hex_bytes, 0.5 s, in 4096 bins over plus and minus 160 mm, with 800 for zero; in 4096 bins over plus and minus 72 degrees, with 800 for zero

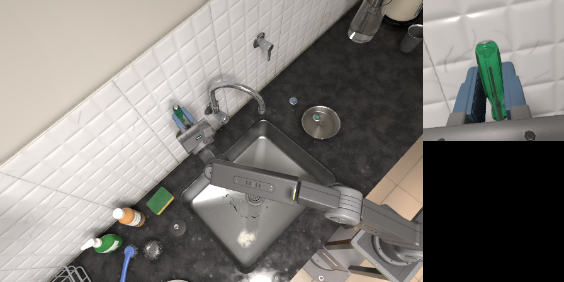R -183 658 364, -57 -31 76, 80 0 60, 21. Camera 1914, -13 91 39, 99 14 0

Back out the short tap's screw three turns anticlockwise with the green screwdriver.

7F87FC7AC5CA83176DFFB
